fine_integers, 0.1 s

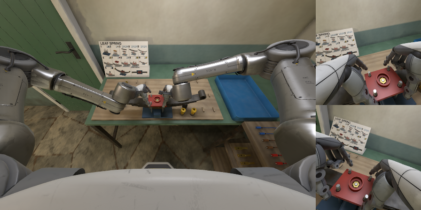R 553 -34 153, 2 32 -95, 100 -7 0, 69, tips 9 -7 133, 17 109 135, 7 47 79, -11 43 71. L 551 51 165, 1 -43 -90, -100 -5 1, 64, tips 10 3 134, 17 -107 136, 7 -47 79, -11 -43 70. Base. Head 0 55. Camera 129 0 691, 57 0 -82, 0 -100 0
55251,-3418,15348,-21215,-19716,-3509,6865,924,-680,13349,1679,10895,13528,712,4717,7917,-1058,4333,7094,55103,5145,16501,20269,-19173,4537,6424,973,335,13425,1657,-10705,13576,657,-4714,7922,-1068,-4329,7005,0,0,0,-15,9589

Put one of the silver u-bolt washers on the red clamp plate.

55261,-3711,17068,-21218,-19716,-3486,6933,939,-690,13347,1684,10989,13527,712,4722,8062,-1061,4296,7124,55434,8312,18494,20758,-19131,4286,5147,1173,-665,13425,1657,-9705,13576,657,-4740,8010,-1073,-4298,7098,-4,4,0,-17,9588
